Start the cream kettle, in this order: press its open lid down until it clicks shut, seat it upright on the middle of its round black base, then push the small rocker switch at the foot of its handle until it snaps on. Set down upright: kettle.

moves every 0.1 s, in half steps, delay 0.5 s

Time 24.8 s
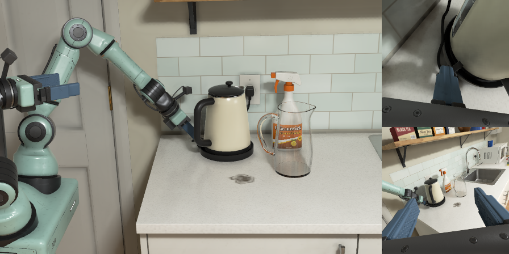C522 R425604579579507561561500421094e309628548 L497697716558579522535500406000e407601699

L429394481500500500531
L419392479500500500540
L415396477500500500529
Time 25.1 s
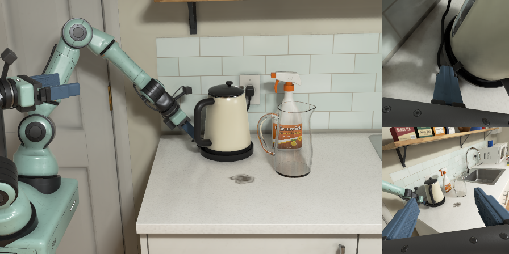C522 R425604579579507561561500421094e309628548 L497696715558579521535500406000e405600699

L420402477500500500514
L431418480
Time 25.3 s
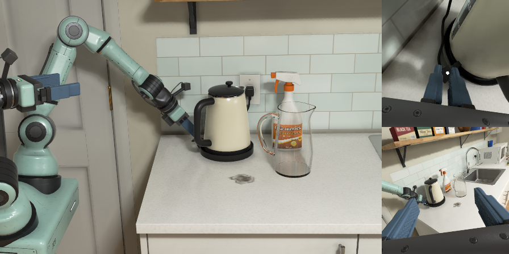C522 R425604579579507561561500421094e309628548 L494690715558579522535500406035e399597698

L449438485
L469464491
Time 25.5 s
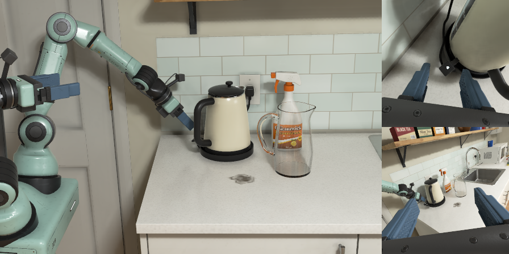C522 R425604579579507561561500421094e309628548 L490683714558579522535500406052e394595698

hold
hold
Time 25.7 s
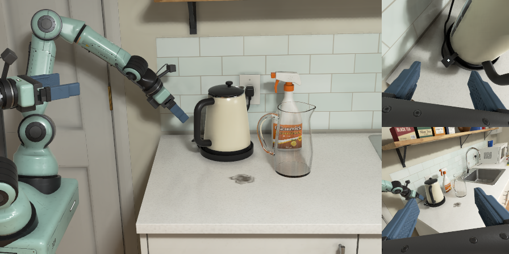C522 R425604579579507561561500421094e309628548 L481672712558578522535500406093e378592695

hold
hold
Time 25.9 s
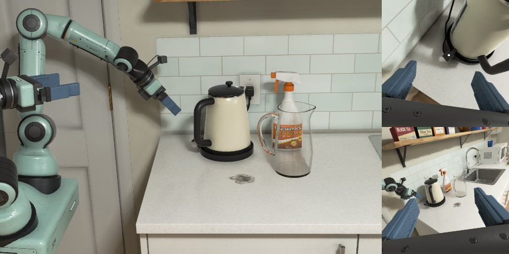C522 R425604579579507561561500421094e309628548 L477666710558578522535500406094e374592695

hold
hold
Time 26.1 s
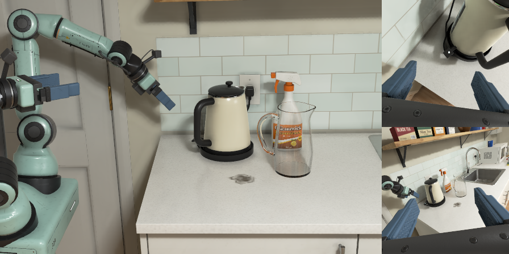C522 R425604579579507561561500421094e309628548 L473663709558578522535500406094e369592695

hold
hold
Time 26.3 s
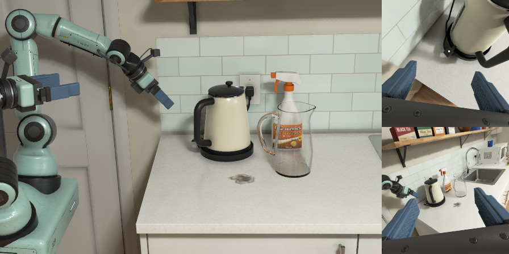C522 R425604579579507561561500421094e309628548 L473662709558579522535500406094e368592695

hold
hold
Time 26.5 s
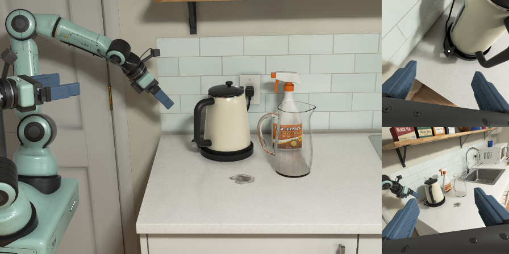C522 R425604579579507561561500421094e309628548 L473662709558579522535500406094e368592695

hold
hold
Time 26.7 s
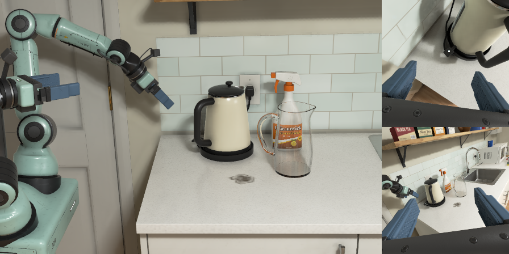C522 R425604579579507561561500421094e309628548 L473662709558579522535500406094e368592695

hold
hold
